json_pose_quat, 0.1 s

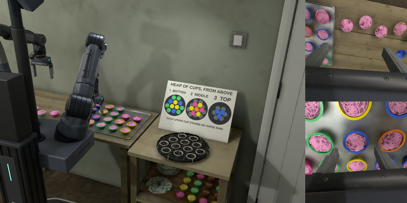R 456 -72 819, 17 -1 -99, 3 100 0, 72. L 410 252 1031, 0 0 -100, 0 100 0, 110. Base. Camera -1058 -902 1644, 87 27 -41, 30 -95 2
{"right": {"position": [0.456, -0.072, 0.819], "rotation": [0.087, 0.017, 0.996, -0.003], "gripper": 0.072}, "left": {"position": [0.410, 0.252, 1.031], "rotation": [0.001, 0.000, -1.000, 0.000], "gripper": 0.110}, "base": [0.000, 0.000, 0.000]}

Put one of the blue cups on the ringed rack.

{"right": {"position": [0.457, -0.073, 0.802]}, "left": {"rotation": [0.000, 0.000, -1.000, 0.000]}}
